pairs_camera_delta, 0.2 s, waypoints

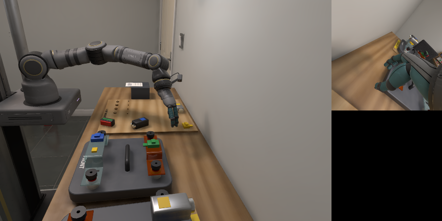R 24 34 726, 10 90 42, 19 40 -90, 52, tips 12 7 104, 20 72 106, 6 72 105. Base. Camera 424, 5 -91 -40

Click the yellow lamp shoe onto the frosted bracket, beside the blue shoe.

position x=+41 y=-5 z=+79 rotation rx=+1.4 ry=+1.8 rz=-5.2 grip=-1 thumb thumb_x=+0 thumb_y=+0 thumb_z=+0 index index_x=+0 index_y=+0 index_z=+0 middle middle_x=+0 middle_y=+0 middle_z=+0 | base forward=+0 left=+0 turn_left=+0.0
